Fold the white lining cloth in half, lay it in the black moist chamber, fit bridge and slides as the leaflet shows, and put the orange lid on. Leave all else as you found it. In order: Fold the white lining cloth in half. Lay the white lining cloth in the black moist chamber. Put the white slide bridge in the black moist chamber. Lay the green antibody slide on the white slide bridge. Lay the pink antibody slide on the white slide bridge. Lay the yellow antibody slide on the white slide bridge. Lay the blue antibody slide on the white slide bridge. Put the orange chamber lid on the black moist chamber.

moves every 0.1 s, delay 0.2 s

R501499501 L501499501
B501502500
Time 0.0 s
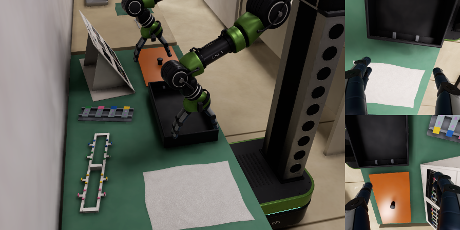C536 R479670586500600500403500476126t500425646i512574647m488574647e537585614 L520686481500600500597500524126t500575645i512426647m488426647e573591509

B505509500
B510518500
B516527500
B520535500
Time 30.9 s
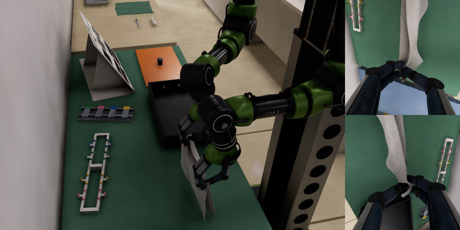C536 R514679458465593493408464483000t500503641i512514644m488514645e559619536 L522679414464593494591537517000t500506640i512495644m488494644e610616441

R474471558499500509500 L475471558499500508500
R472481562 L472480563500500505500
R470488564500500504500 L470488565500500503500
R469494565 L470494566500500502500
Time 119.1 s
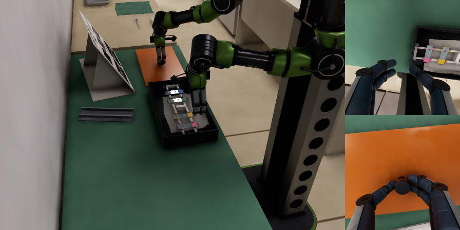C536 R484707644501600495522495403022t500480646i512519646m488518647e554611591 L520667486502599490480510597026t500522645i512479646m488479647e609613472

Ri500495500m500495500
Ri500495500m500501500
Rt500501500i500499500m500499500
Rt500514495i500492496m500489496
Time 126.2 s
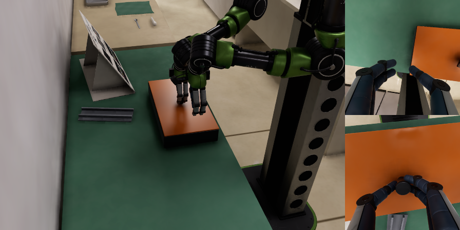C536 R508695541500600491519491402012t500483644i512511646m488513646e575614582 L520667486502599490480510597026t500522645i512479646m488479647e609613472

hold
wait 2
R501498501
hold
hold
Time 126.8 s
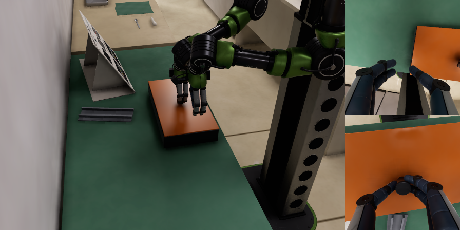C536 R508695541500600491519491402012t500483644i512511646m488513646e575614582 L520667486502600490480510597026t500522645i512479646m488479647e609613472

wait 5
R501499501t500521491i500482492m500479490
Rt500506498i500495498m500494498
Rt500499500i500501500m500501500
Rt500498500i500502500m500502500
Rt500497500i500503500m500503500
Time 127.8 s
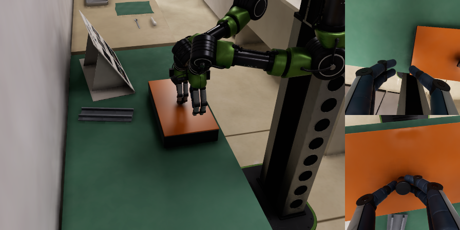C536 R508695541500600491519491402014t500482644i512512646m488514647e575614582 L520667486502599490480510597026t500522645i512479646m488479647e609613472

R501500500t500496500i500505500m500504500
Rt500490500i500515500m500513499
Rt500492501
Rt500496501i500509500m500508500
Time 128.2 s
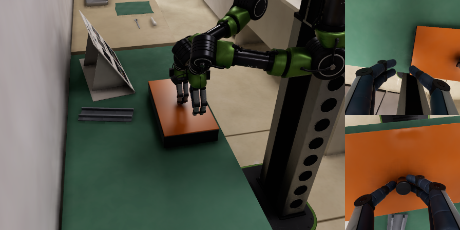C536 R508695541500600491519491402023t500477644i512517646m488519647e575614582 L520667486502599490480510597026t500522645i512479646m488479647e609613472

Ri500503500m500502500
R501498501
R501494501t500499500
R501488502t500499500
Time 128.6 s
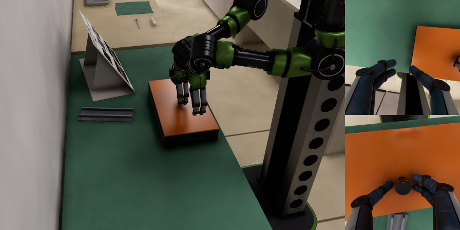C536 R508695541500600491519491402040t500472645i512528646m488528646e575614582 L520667486502599490480510597026t500522645i512479646m488479647e609613472

R501478502
R501469501
R500461500
R501459500
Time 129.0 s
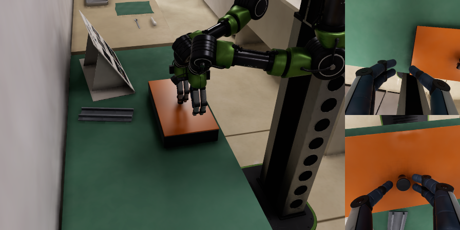C536 R508690541500600491519491402040t500471645i512528646m488528646e576614582 L520667486502599490480510597026t500522645i512479646m488479647e609613472

R501464501
R501473501
R501483500
R501490500
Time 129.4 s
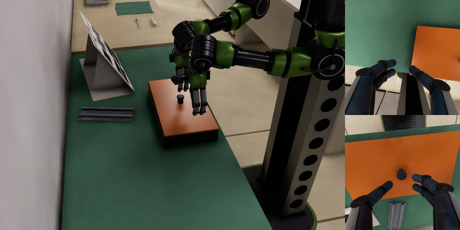C536 R508678541500600491519491402040t500471645i512528646m488528646e578614584 L520667486502599490480510597026t500522645i512479646m488479647e609613472

R501494500
hold
hold
hold
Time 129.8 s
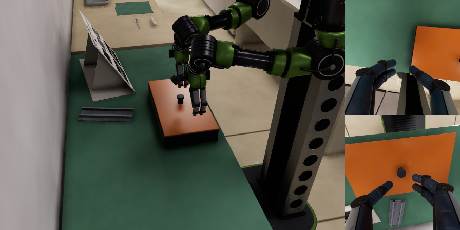C536 R508674541500600491519491402040t500471645i512528646m488528646e578614584 L520667486502599490480510597026t500522645i512479646m488479647e609613472

hold
hold
hold
hold
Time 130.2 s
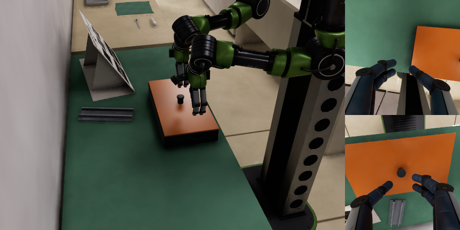C536 R508674541500600491519491402040t500471645i512528646m488528646e578614584 L520667486502599490480510597026t500522645i512479646m488479647e609613472

hold
hold
hold
hold
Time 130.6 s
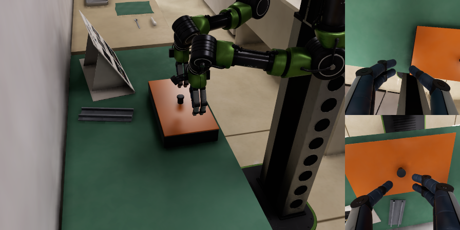C536 R508674541500600491519491402040t500471645i512528646m488528646e578614584 L520667486502599490480510597026t500522645i512479646m488479647e609613472

done
